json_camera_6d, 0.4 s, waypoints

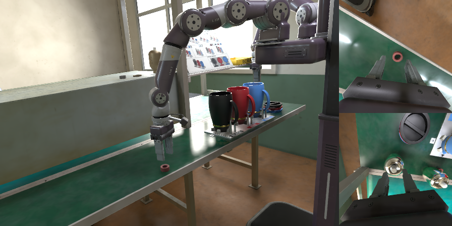R 603 -226 1648, 9 97 24, -50 25 -83, 39. L -16 156 914, 10 96 25, -50 27 -83, 53. Base. Camera 1197, -9 -96 -25
{"right": {"position": [0.603, -0.226, 1.648], "rotation": [0.863, 0.045, -0.503, -0.497, 0.254, -0.830], "gripper": 0.039}, "left": {"position": [-0.016, 0.156, 0.914], "rotation": [0.862, 0.045, -0.505, -0.497, 0.268, -0.825], "gripper": 0.053}, "base": [0.000, 0.000, 0.000]}

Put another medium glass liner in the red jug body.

{"right": {"position": [0.608, -0.183, 1.665], "rotation": [0.863, 0.048, -0.502, -0.496, 0.261, -0.828], "gripper": 0.039}, "left": {"position": [-0.017, 0.157, 0.914], "rotation": [0.862, 0.045, -0.505, -0.497, 0.268, -0.825], "gripper": 0.053}, "base": [0.000, 0.000, 0.000]}
